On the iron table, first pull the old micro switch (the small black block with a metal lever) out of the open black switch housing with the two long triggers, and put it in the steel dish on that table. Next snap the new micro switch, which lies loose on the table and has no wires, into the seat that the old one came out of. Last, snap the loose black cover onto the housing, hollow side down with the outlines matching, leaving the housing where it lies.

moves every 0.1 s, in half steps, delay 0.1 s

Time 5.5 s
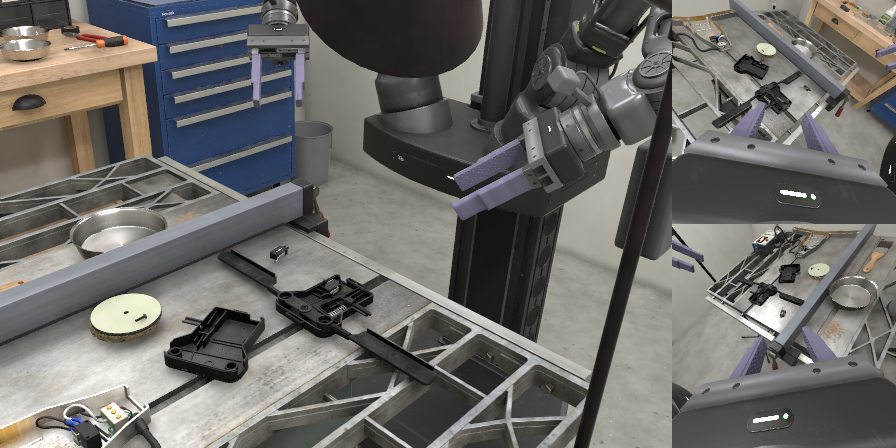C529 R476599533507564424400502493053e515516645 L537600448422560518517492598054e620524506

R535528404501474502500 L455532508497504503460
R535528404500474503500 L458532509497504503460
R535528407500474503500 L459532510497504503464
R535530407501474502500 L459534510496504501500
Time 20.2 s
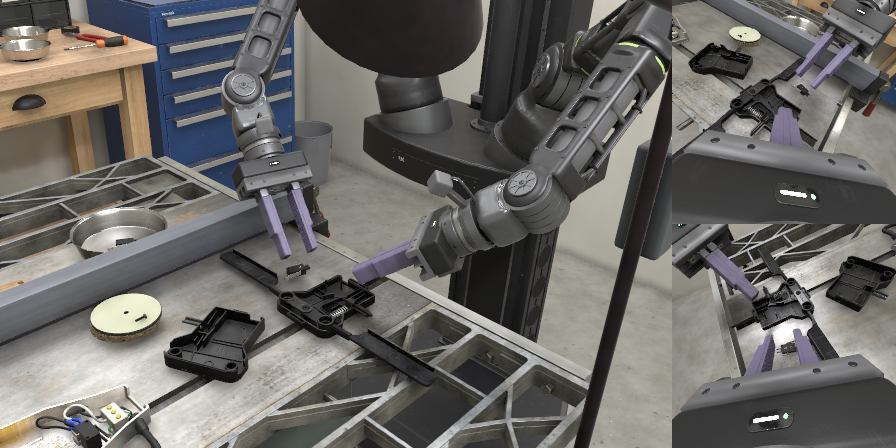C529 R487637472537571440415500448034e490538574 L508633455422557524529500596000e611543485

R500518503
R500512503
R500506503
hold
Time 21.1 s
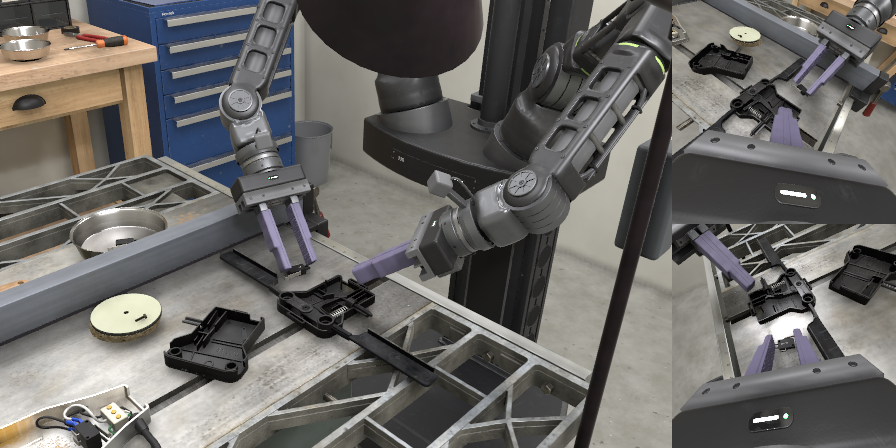C529 R487641472538571440415501447034e489540574 L508633455422557524529500596000e611543485

hold
hold
hold
R500482503
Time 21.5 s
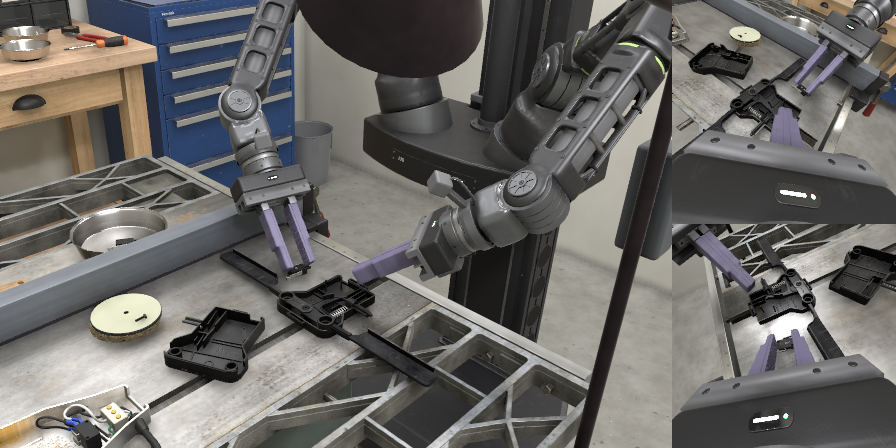C529 R487640472538571440415501447027e489540574 L508633455422557524529500596000e611543485

R500454503498498501500
R512438493500492503500 L500504503
R534440475501486502500 L500518503
R551456458502480499500 L501526502
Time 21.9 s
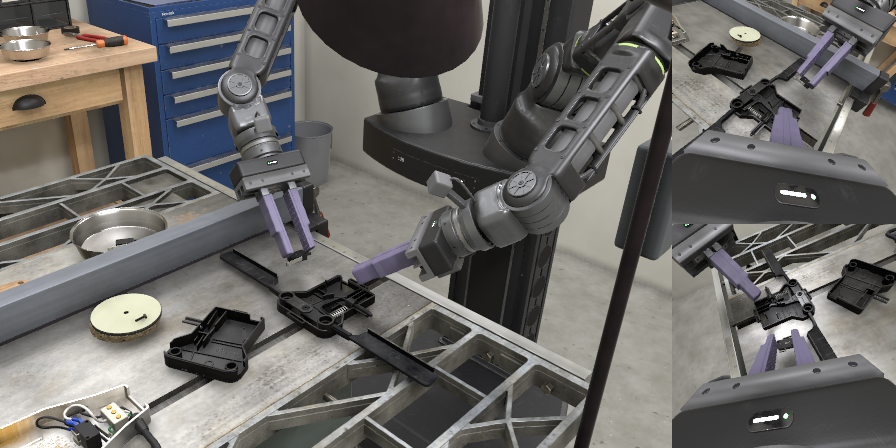C529 R490629469540571442418500442027e493536574 L508635456422557524529500596000e611544484

R565482449502476499500 L501520502
R558506455500478500500 L501514502
R535524474499486498500 L500512503
R514528491499492498500 L500510503
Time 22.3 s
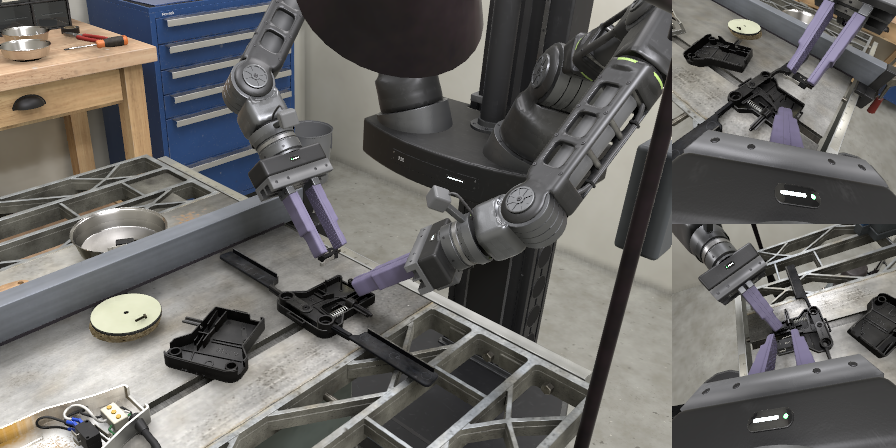C529 R501629460549571450428501431027e496544564 L508639455421557524529500596000e611546483

R503518500
R501510502
R500508503
hold
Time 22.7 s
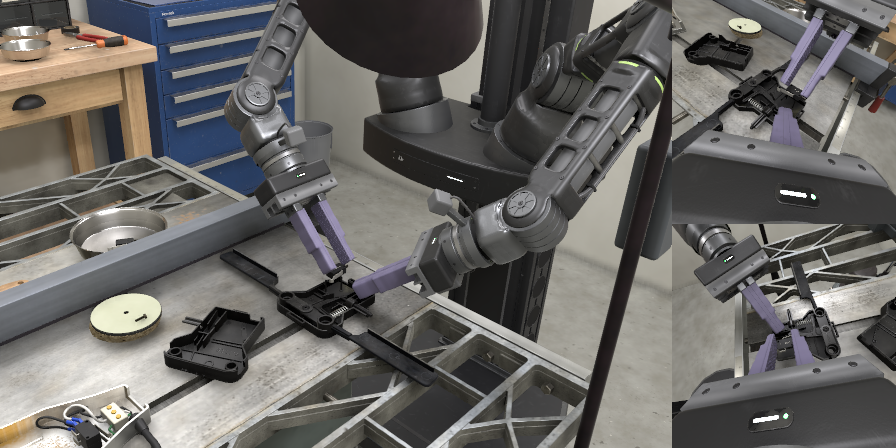C529 R502633459550571451429501429027e495546563 L509640455421557524529500596000e611547482

hold
hold
R496498501
R493498501498502501500
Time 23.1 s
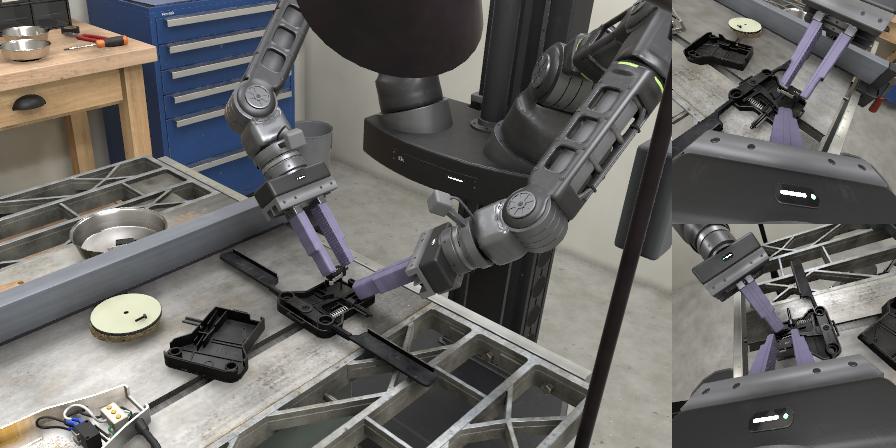C529 R501633459550571450429501430027e495546563 L509640455421557524529500596000e611547482

hold
R500500503
hold
hold
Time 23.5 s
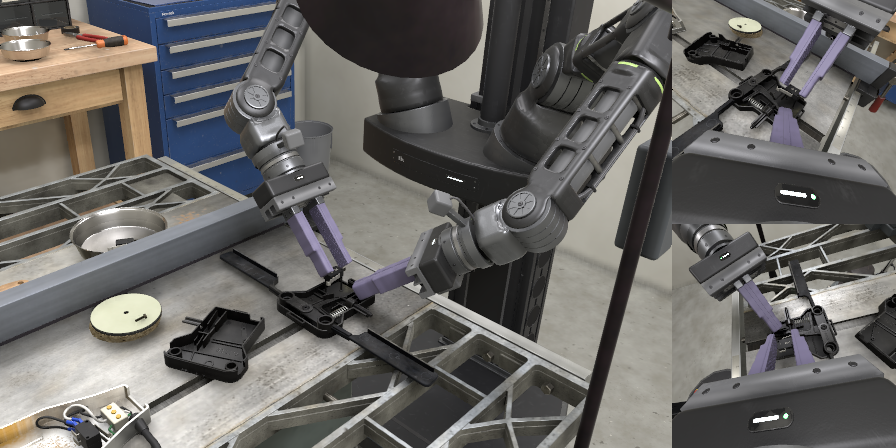C529 R501634459549571450428500430027e495546563 L509640455421557524529500596000e611547482

hold
R500500503
R500502503
R500502503
hold
R500500503
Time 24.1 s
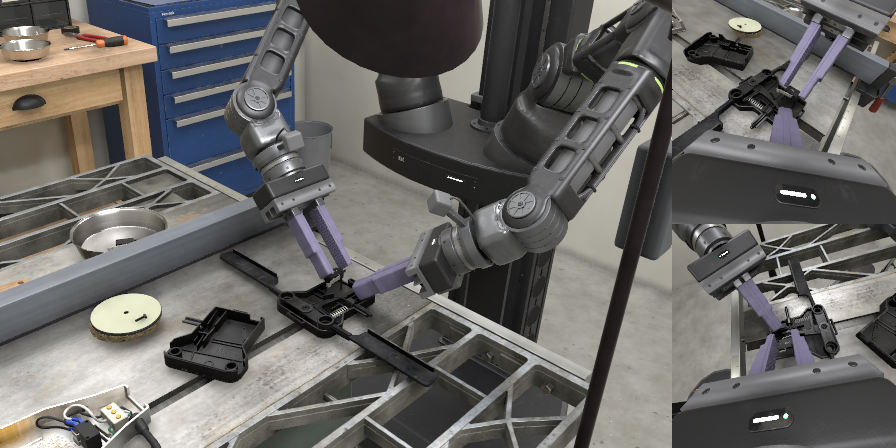C529 R501634459549571449428500430027e495546563 L509640455421557524529500596000e611547482

R500502503
R500504503
R500506503
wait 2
R501504502
R503502500
hold
R504502502
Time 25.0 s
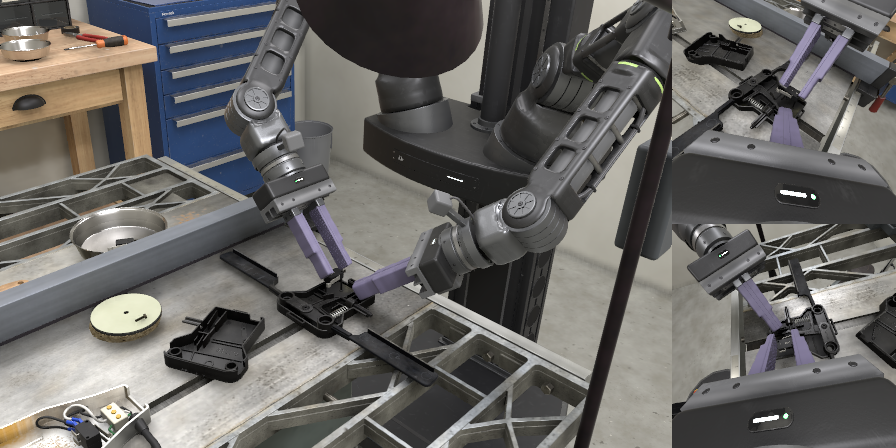C529 R501634459549571450428500430027e495547563 L509640455421557524529500596000e611547482

R504498502
hold
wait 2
R501500502
R500500503
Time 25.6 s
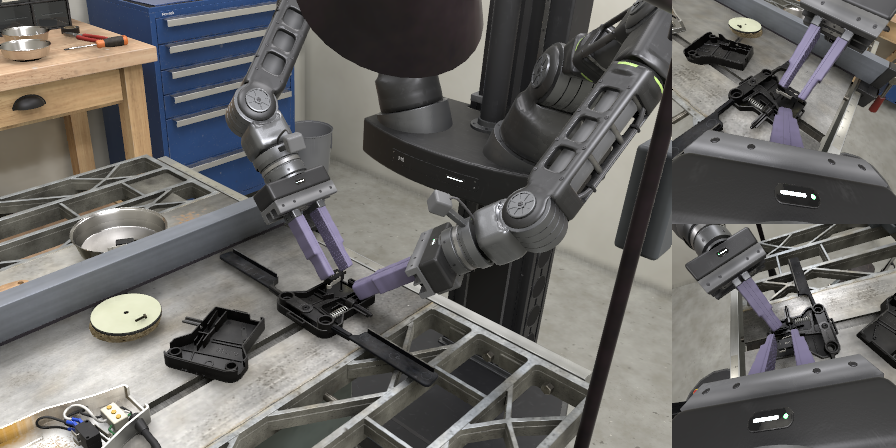C529 R501635459549571450428500430027e495547563 L509640455421557524529500596000e611547482

R500500503
hold
hold
R500506503
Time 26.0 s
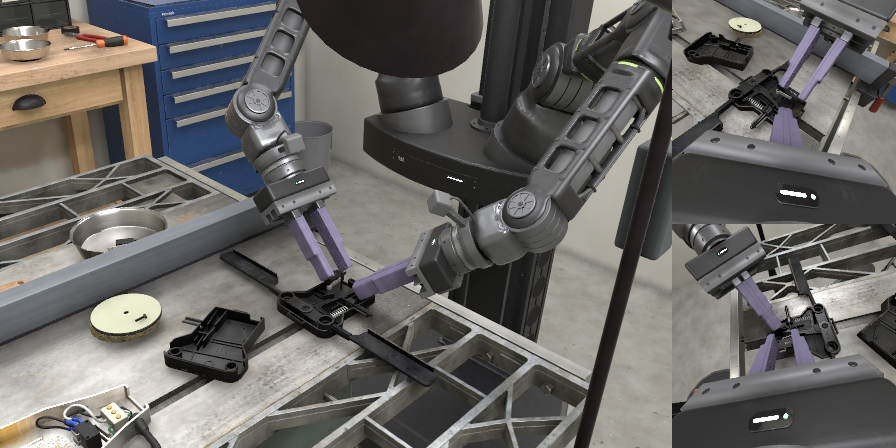C529 R501635459549571450429500430027e495547563 L509640455421557524529500596000e611547482

R500514503
R500518503
R500518503e502512490
R500516503
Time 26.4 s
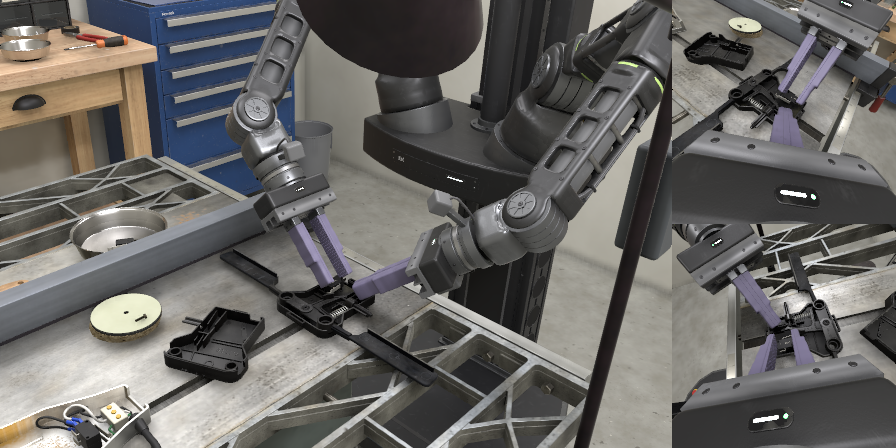C529 R501639459549571450429500430027e495549562 L509640455421557524529500596000e611547482

R501516502500500500500
R500522503
R500528503
R500530503
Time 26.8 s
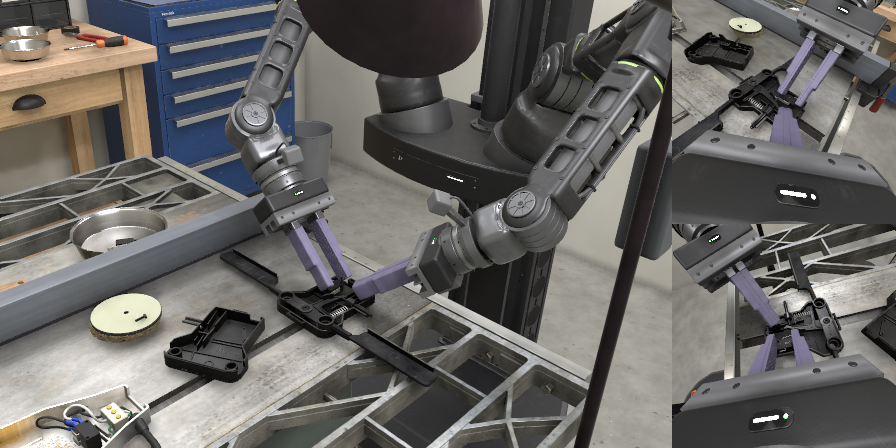C529 R501640459550570449429500430027e494550562 L509640455421557523529501596000e611547482

hold
R501520502
R500510503
R501502502
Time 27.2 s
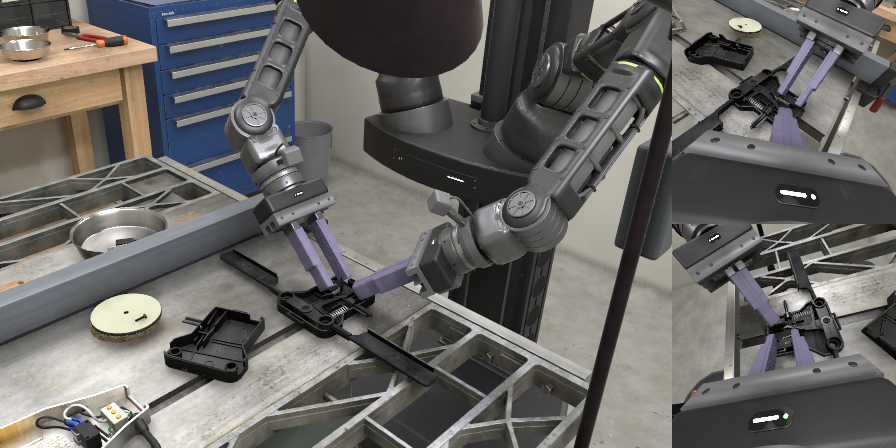C529 R501640459550570449429500430027e494550562 L509640455421557524529500596000e611547482

R501496502
R501494502
hold
hold
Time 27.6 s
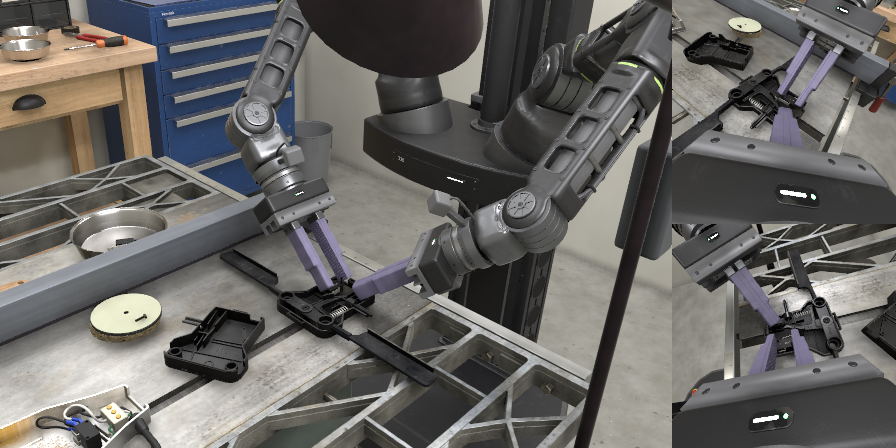C529 R501640459549571450429500430027e495549561 L509640455421557524529500596000e611547482

hold
hold
R501494502499500498510
R501494502499500498505
hold
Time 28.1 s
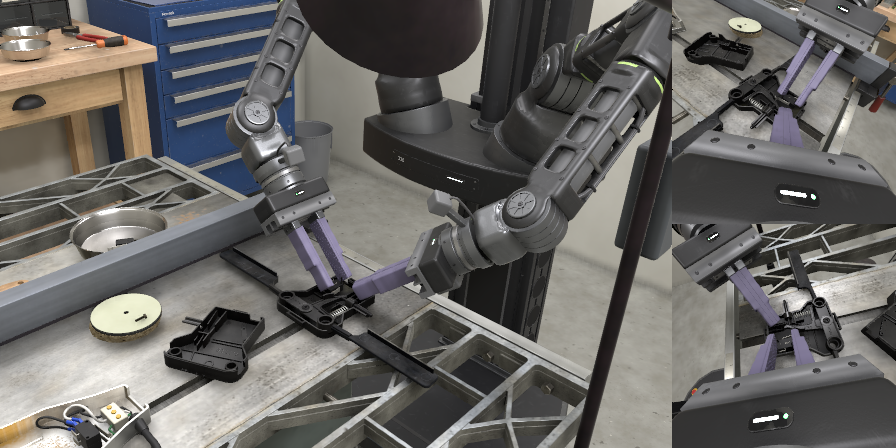C529 R501639459549571450429500430027e495549562 L509640455421557524529500596000e611547483

R498500504
R498498504
R498492504
R500484503 L498500507
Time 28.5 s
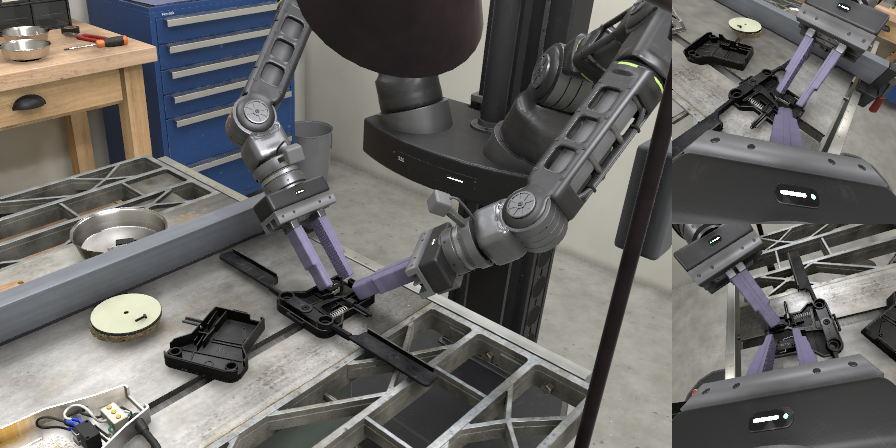C529 R501638459549571450429500430032e495548562 L509640455421557524529500596000e611547482

R500476503 L498492507
R495470509 L499482506
R485464520 L500470503
R481464524 L510462500
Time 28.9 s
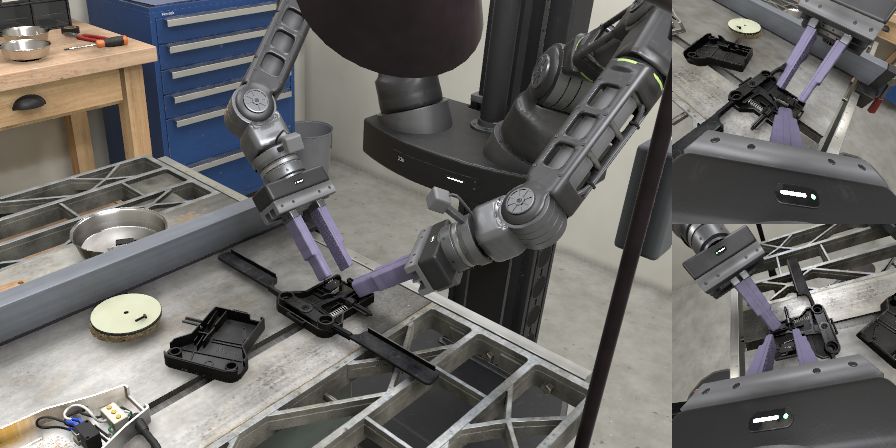C529 R500632460549571450429500430032e495545564 L508636455422557524529500596000e611545484

R481470521 L527456496
R487478516 L531464493
L516484497
hold
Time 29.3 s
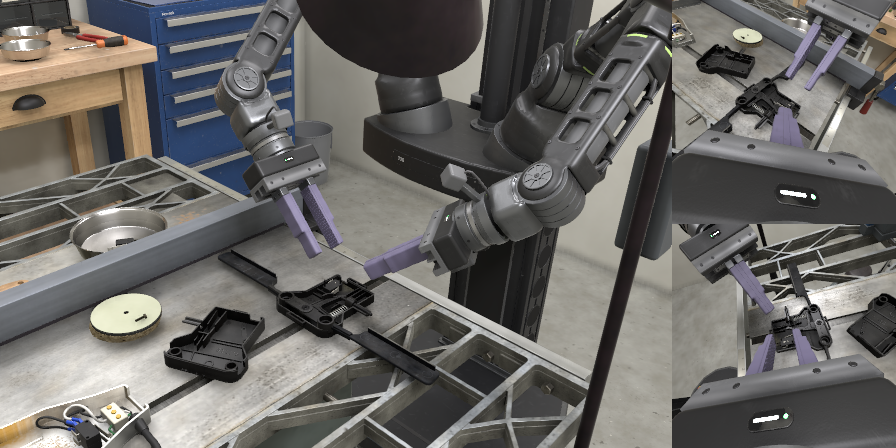C529 R497627463549571450429500430032e495542567 L513630454422557524529500596000e613540488

hold
L500498503
R496496498500506500540 L500494503504496499540
R485496489500516500540 L501486502513492500540
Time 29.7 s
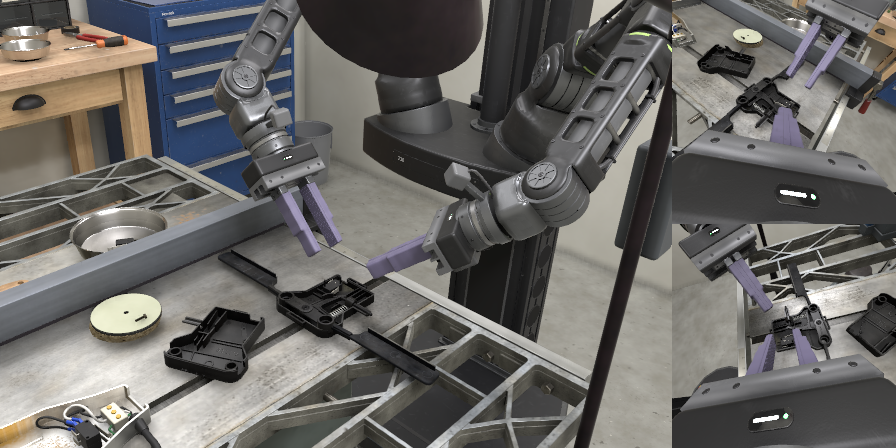C529 R497627463549571450428500430032e495542567 L513630454422557524529500596000e613540488

R478494479500524500540 L500480500521488501540
R470494473500532500540 L499476498526484500540
R467492470498536501540 L500476500527482501540
R467492470498536501540 L498478501528482500540
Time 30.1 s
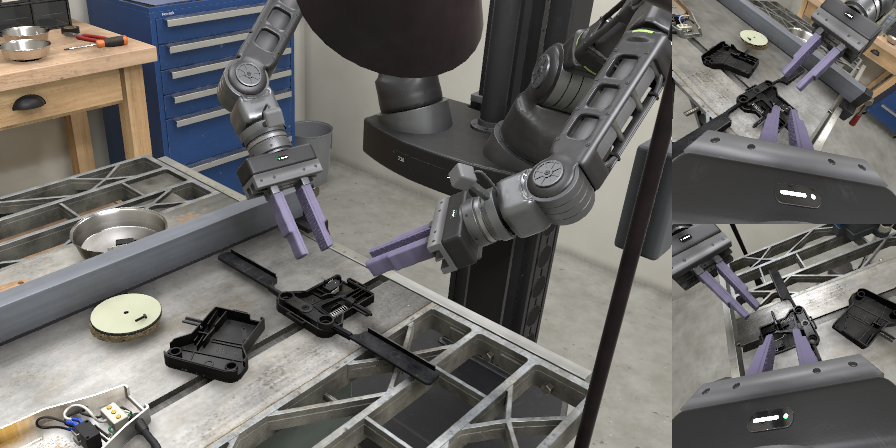C529 R490626457536571439414500450032e497540567 L513625453418552525517481597030e614539488

R466494471500536500540 L497482503528482500540
R466498471500536500540 L493484504530482501540
R464500472498536501540 L494486505530482501540
R466502471498536501538 L494490505528482500539
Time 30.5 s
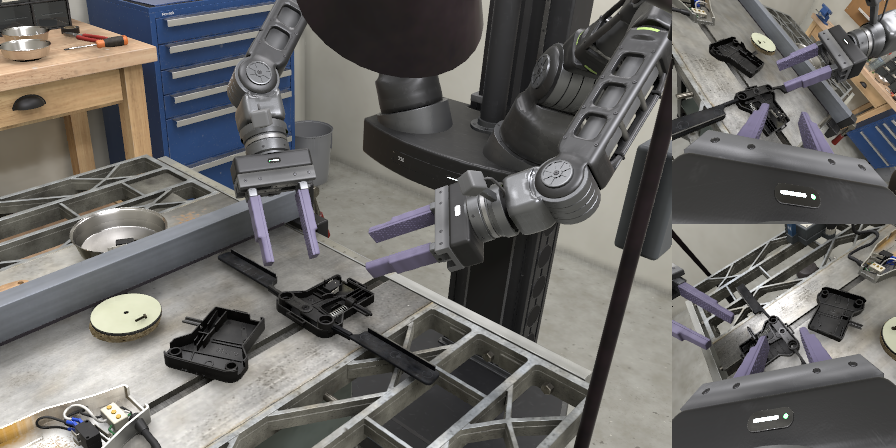C529 R482626449518571432403501475067e501539565 L512622453415546525504459591066e614539488

R467504473498536501500 L492492506528482500500e507506496
R466508474498536501500 L491492508528484500500
R464508472500536500500 L491492508527484501500
R464512472500536500500 L491494508527484501500
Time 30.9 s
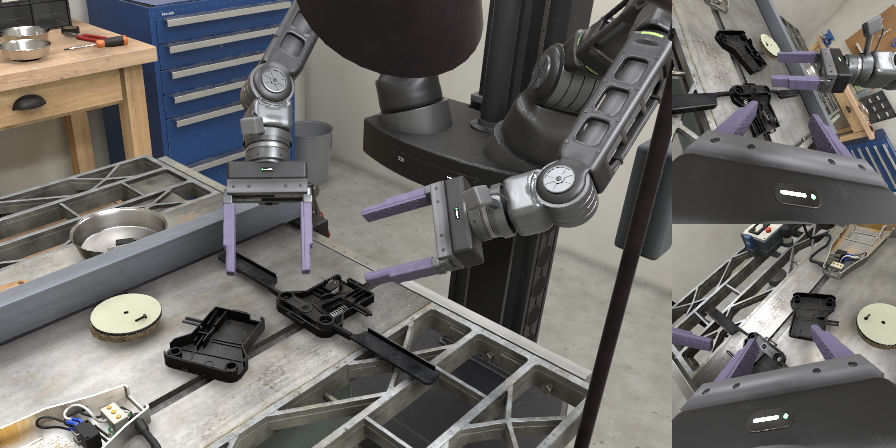C529 R476628444501571430400501499096e508542560 L510620454412542523494442581096e615539488

R467512475498534501500 L492496506521486501500
R468512477500534503500 L497496505516490500500
R473508480500530503500 L498496504508494501500
R483504486498520501500
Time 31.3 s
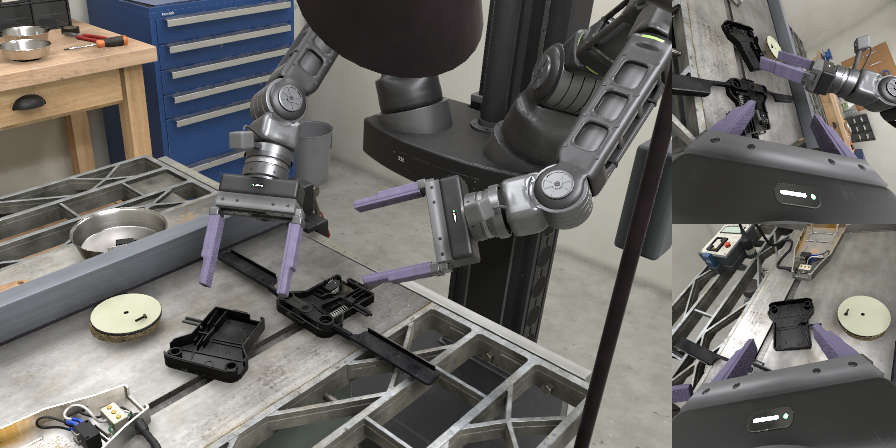C529 R468631437482571432403500525096e519549552 L509620455410538521487430570096e615539488

R488502495498512501500
L498498504500500500500
hold
R500498503
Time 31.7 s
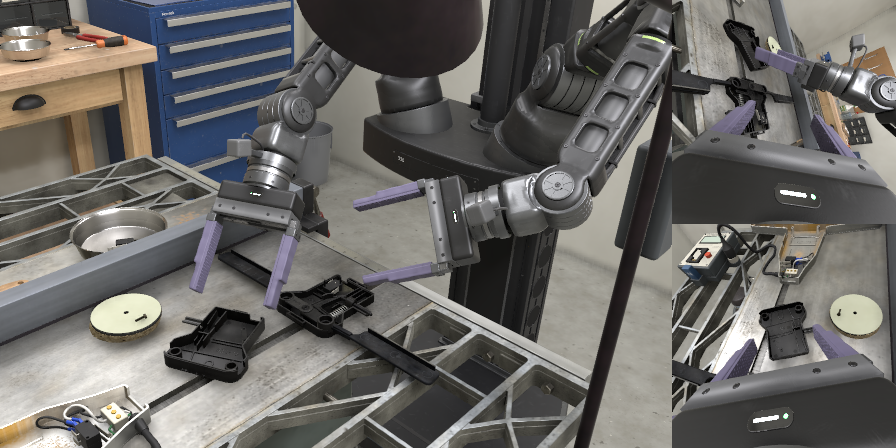C529 R466631436477571433406500533096e521551550 L509620455410538520486429570096e615540488

hold
R500508503
R498524501
R498534501
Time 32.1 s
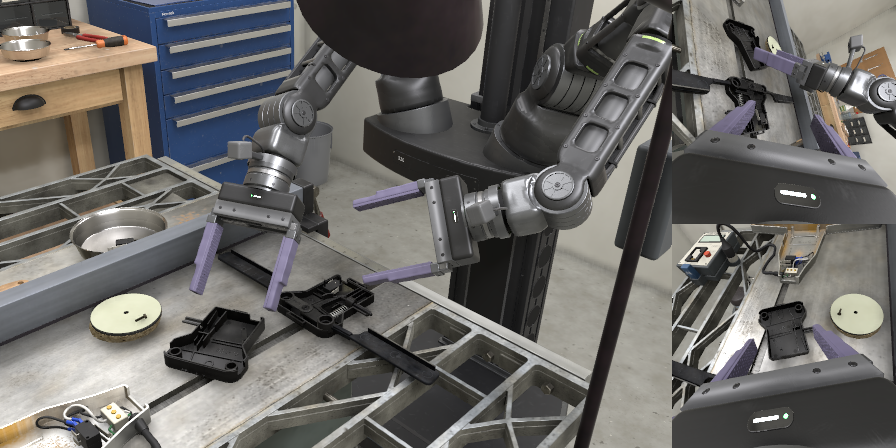C529 R466635436477571433406500533096e520553549 L509620455410538521486430570096e615540488

R500534503
R498526504
R500520503
R501512502
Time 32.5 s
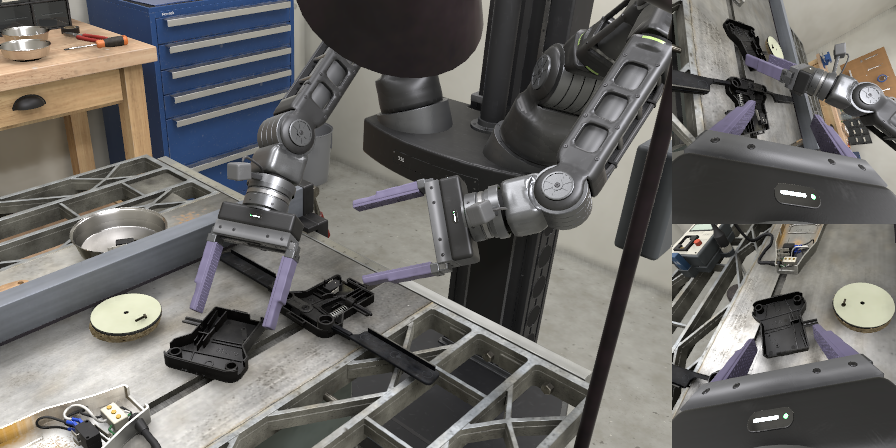C529 R466641435477571433406500533096e518556548 L509620455410538521486430570096e615540488

hold
R500500503
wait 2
R500498503500502500460
R500498503500502500460
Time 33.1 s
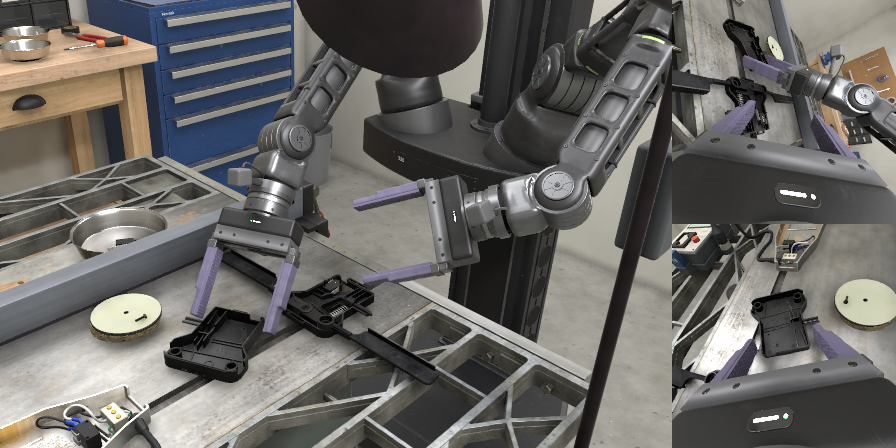C529 R466642435476571433406500533096e518556548 L509620455410538521486430570096e615540488

R500496503500500500460
R500496503500500500460
R500496503500500500460
R501498504500500500490
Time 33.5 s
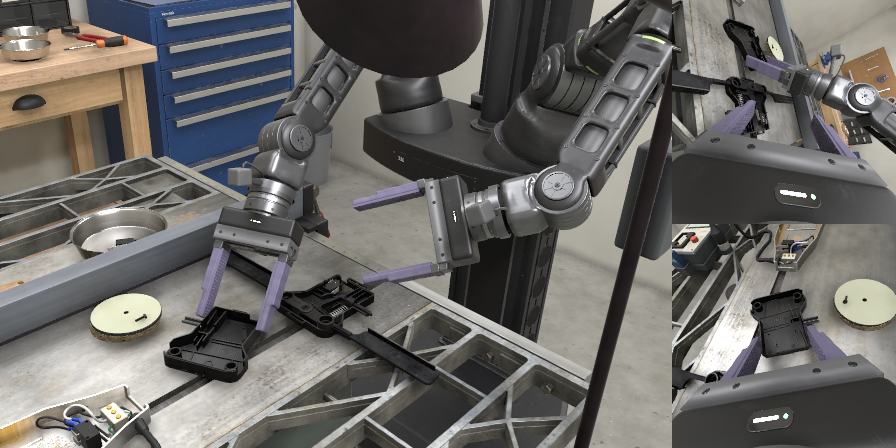C529 R466642435476571434406500533076e519556548 L509620455410538521486430570096e615540488

R500484503500500500490
R500460503500500500490
R504444505498502494500
R505444509494506484500
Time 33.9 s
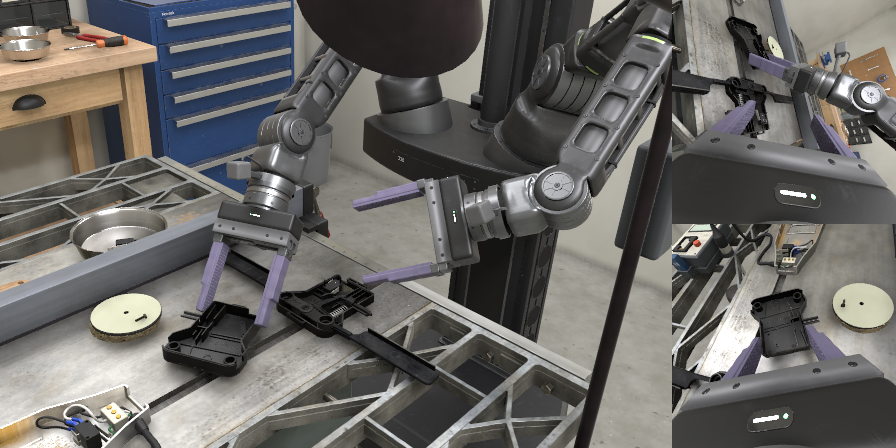C529 R466634436477571433406502534076e520553549 L509620455410538521486430570096e615540488

R507452512491508476500
R507462515491510471500
R507470515490512469500
R509474514489512468500
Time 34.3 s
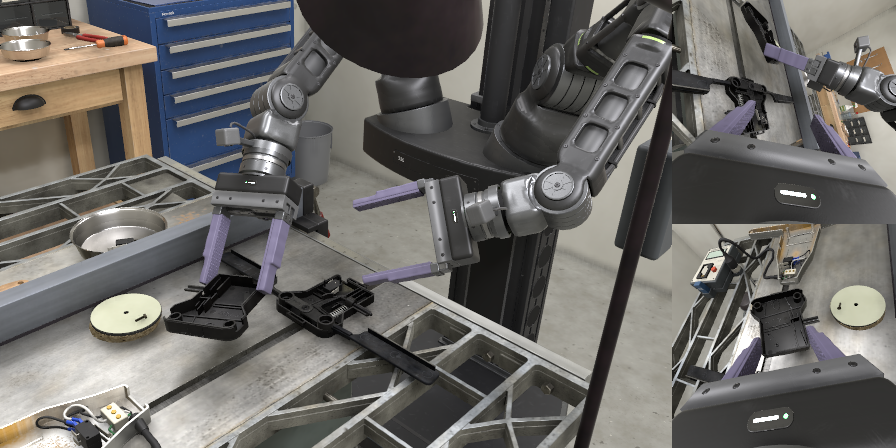C529 R467627438485570431410520540076e516546554 L509620455410538521486430570096e615540488

R510476515489512468500
R510478515490512469500
R509480514492512468500
R509480514490512466500
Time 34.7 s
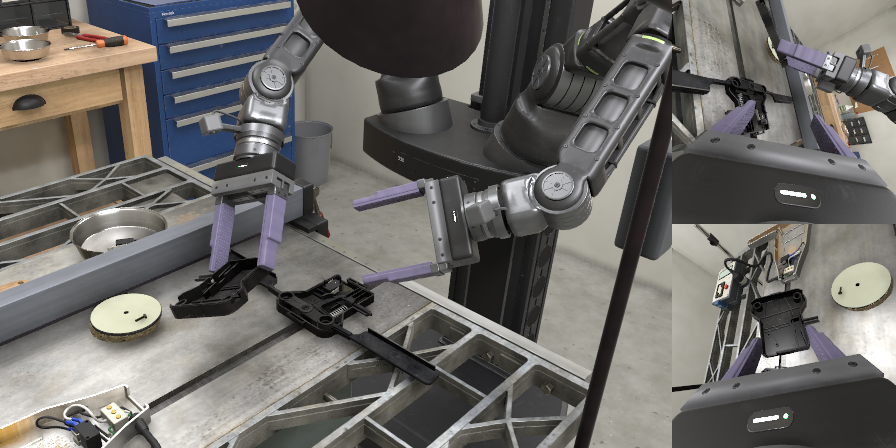C529 R470621441496567426425547546076e510541559 L509620455410538521486430570096e615540488

R507480515489512468500 L498494501504498499500
R507478515490512469500 L494488499510492500500
R509478514490512469500 L489484496518488500500
R507480515490512469500e483490517 L486480496524486501500
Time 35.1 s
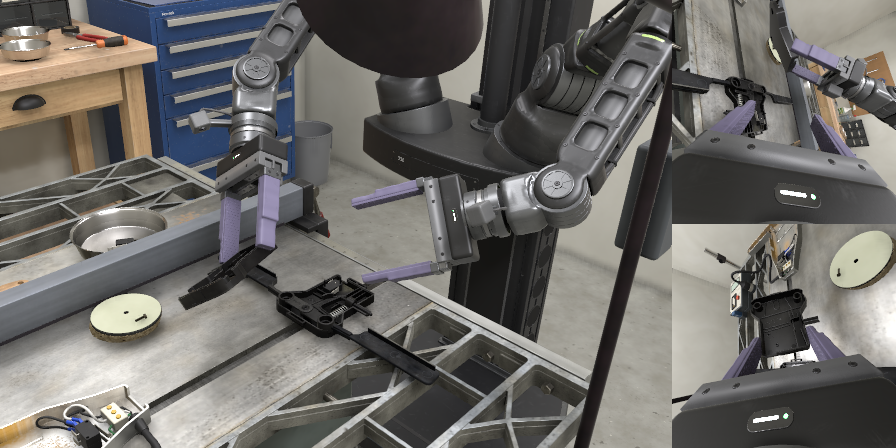C529 R471618443504562421441565548076e505538564 L508618454409537519484426565096e615539489

R507480515489512468500 L485478494527482501500
R507478515489512468500 L482476494528482500500
R507478515490512469500 L482474494528482500500
R509478514490512469500 L484476493530482501500
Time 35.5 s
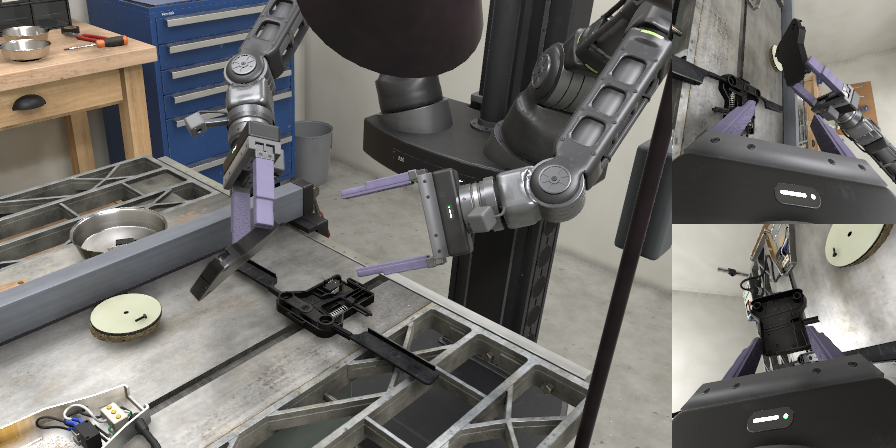C529 R473613446510552415467582547076e500535569 L504613452406533514476412542096e614537490

R509480514490512466500 L484478493530482501500
R507478515489512468500 L484478493528482500500
R506478516490512469500 L482476494528482500500
R507476515490512469500 L483476496528482500500
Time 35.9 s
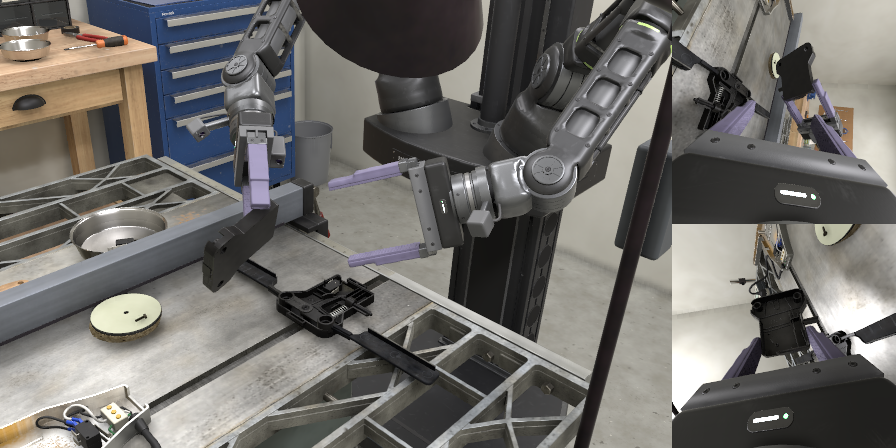C529 R475608449513543410493591542076e496534574 L500608450405530508472405517096e613536491

R506478513490512469500 L484476493528482500500
R504480515490512469500 L482478491530480501500
R506482513491510474500 L481478492530480501500
R503486510492506481500 L479480494528482500500
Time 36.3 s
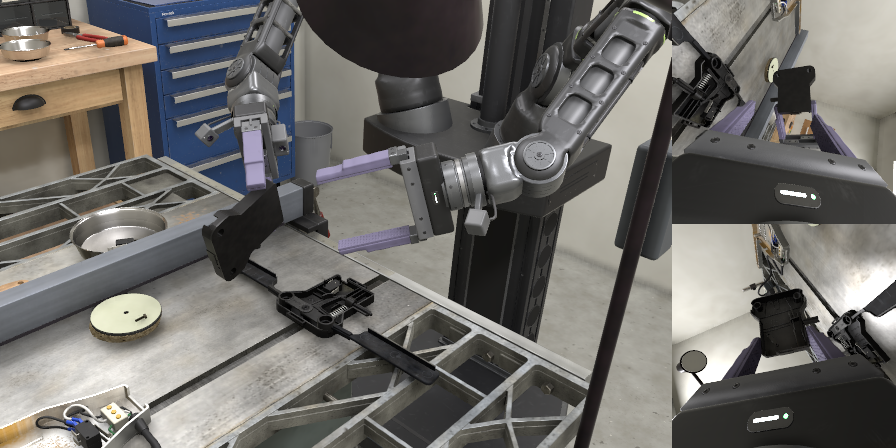C529 R476605451514534407516592536076e494532578 L497604448404528501472404493096e612534493

R504490507494504487500 L472482492527484498500
R501494504498504491500 L462488492526484500500
R501494504499502496500 L458496496518488500500
L457504499
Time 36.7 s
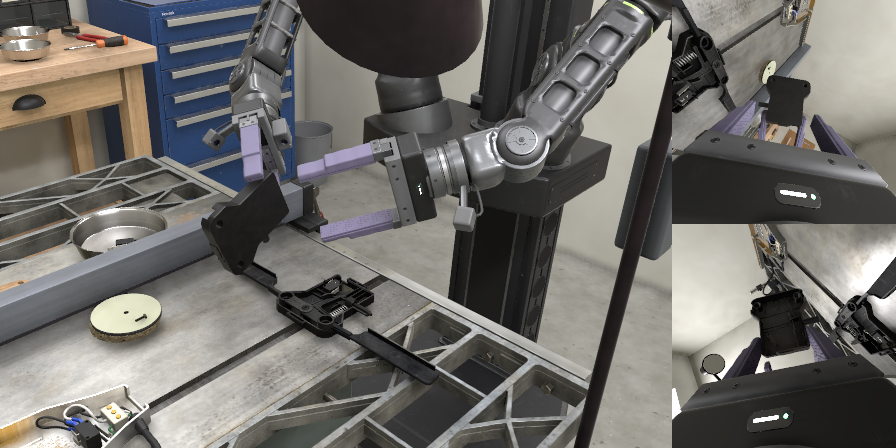C529 R476603452513529405526591532076e493532579 L488602446404529495474409469096e609534492

L467506501
R501498502 L486502501
hold
hold
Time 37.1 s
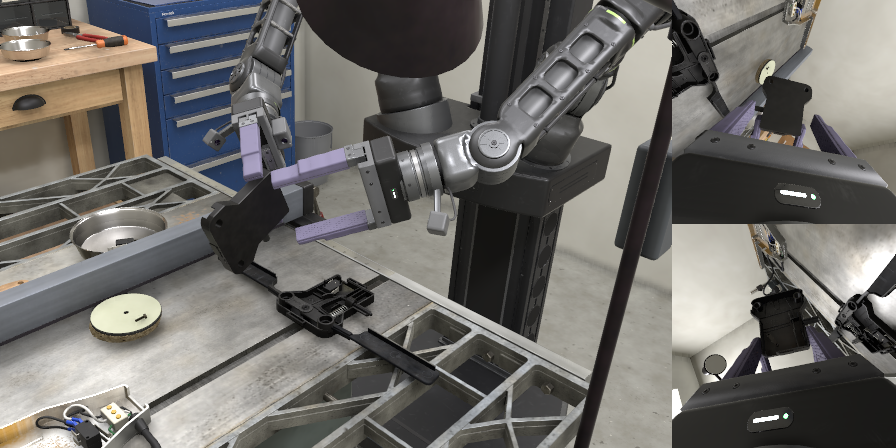C529 R476603452513529405526591532076e493532579 L484603445404529495474409468096e607536490

hold
L483504498
L466508497500500503500
L460510499
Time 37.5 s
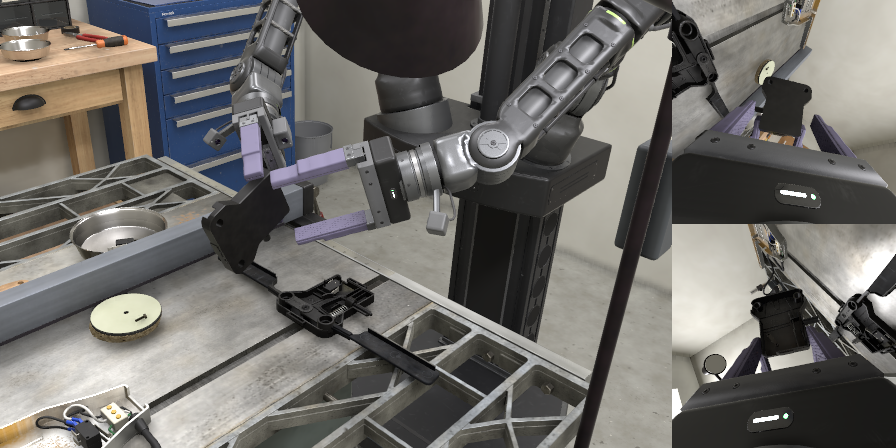C529 R476603452513529405526591532076e493532579 L481603445404529495474409469096e604538488

L463508499
L472506500
L480506501
L490502500
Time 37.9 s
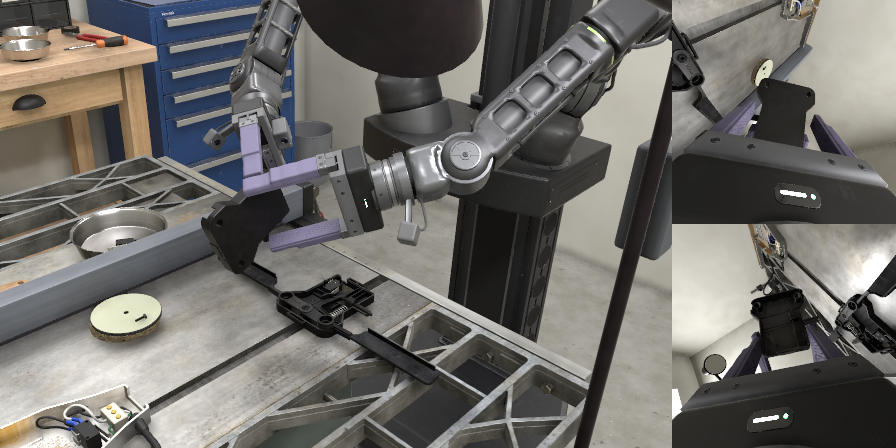C529 R476603452513529405526591532076e493532579 L473606444404528495475408469096e600542485

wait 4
L500498503500500500460
L500498503500500500460
L500498503500500500460
hold
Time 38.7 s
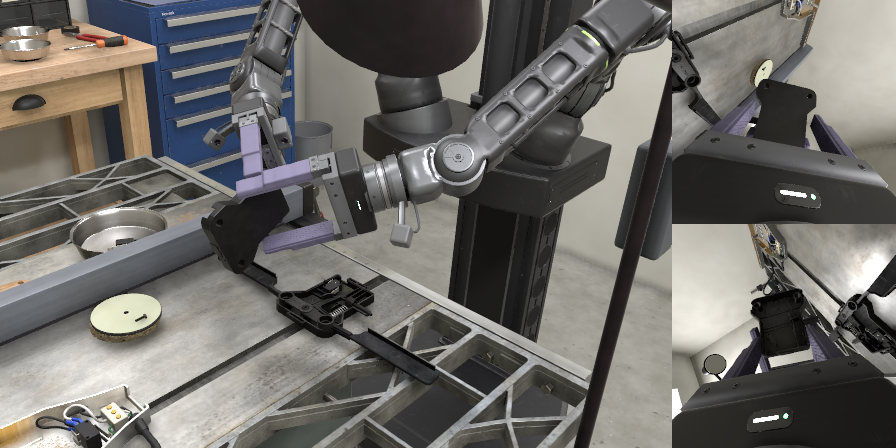C529 R476603452513529405526591532076e493532579 L473606444404528495475409468094e600542485

L503498503500500500460
L503498503500500500460
L500498503500500500460
L500498503500500500490
